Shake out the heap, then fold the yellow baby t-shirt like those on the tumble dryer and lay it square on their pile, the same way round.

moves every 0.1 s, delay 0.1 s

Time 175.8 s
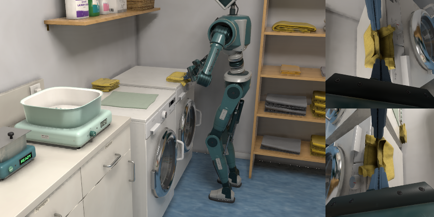C519 R548664937417549472452413489002e633604999 L542665912446549569534587465002e565637799

R500504500 L501504500
R500501500501500500500 L500502500500500501500
R500500500
hold
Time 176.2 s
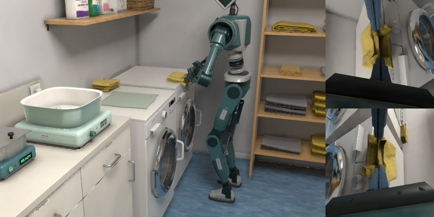C519 R548666936417549472453413488002e633604999 L543666912446548569533588465002e566637799

hold
R500501500500500500510 L500501500500500500510
R500502500500500500511 L500502500500500500511
R500502500
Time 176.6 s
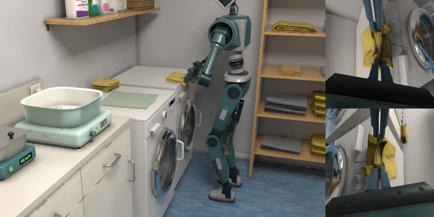C519 R548666936417549472453413488012e633604999 L543666912445548569532588465013e566637799

R500501500500500500504 L500501500500500500503
R501501501 L501500499
R503500501500500500505 L502500497500500500506
R506499502 L504500495
